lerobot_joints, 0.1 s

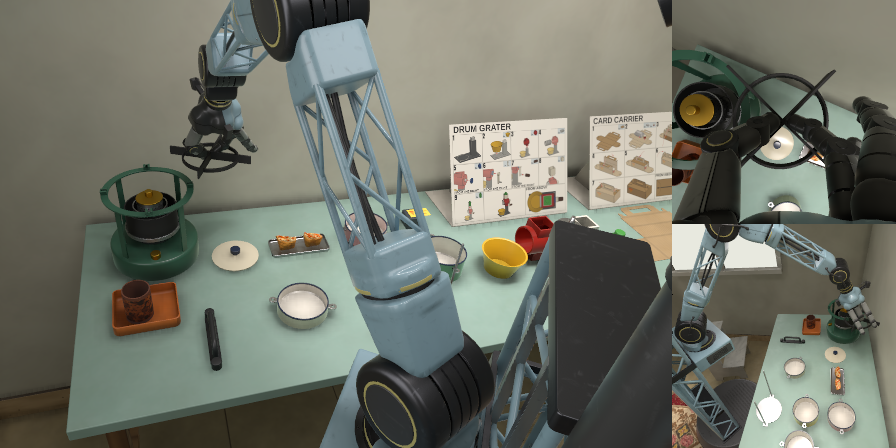R joints 30 31 -13 94 12 31 74, 691 -528 1051, 31 -29 -91, -56 -83 8, 8, tips 0 -18 175, 30 95 176, 0 14 178, -30 102 174. Torso joints 484. Base. Camera 100 451 1695, 20 -77 -60, -94 -32 10
{"j1.pos": 30.5, "j2.pos": 31.0, "j3.pos": -13.3, "j4.pos": 94.0, "j5.pos": 11.7, "j6.pos": 30.7, "j7.pos": 73.9, "grip.pos": 6, "thumb_x.pos": 0.0, "thumb_y.pos": -17.5, "thumb_z.pos": 175.3, "index_x.pos": 30.3, "index_y.pos": 94.7, "index_z.pos": 176.1, "middle_x.pos": 0.0, "middle_y.pos": 14.2, "middle_z.pos": 177.9, "ring_x.pos": -30.3, "ring_y.pos": 101.9, "ring_z.pos": 174.0, "t1.pos": 484.2, "forward.pos": 0.0, "left.pos": 0.0, "turn_left.pos": 0.0}

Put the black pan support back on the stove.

{"j1.pos": 28.9, "j2.pos": 29.6, "j3.pos": -10.9, "j4.pos": 93.6, "j5.pos": 11.2, "j6.pos": 32.2, "j7.pos": 70.7, "grip.pos": 0, "thumb_x.pos": 0.0, "thumb_y.pos": -3.1, "thumb_z.pos": 169.5, "index_x.pos": 30.3, "index_y.pos": 95.1, "index_z.pos": 175.9, "middle_x.pos": 0.0, "middle_y.pos": -9.6, "middle_z.pos": 166.8, "ring_x.pos": -30.3, "ring_y.pos": 107.9, "ring_z.pos": 169.8, "t1.pos": 484.2, "forward.pos": -0.1, "left.pos": -0.3, "turn_left.pos": 0.0}
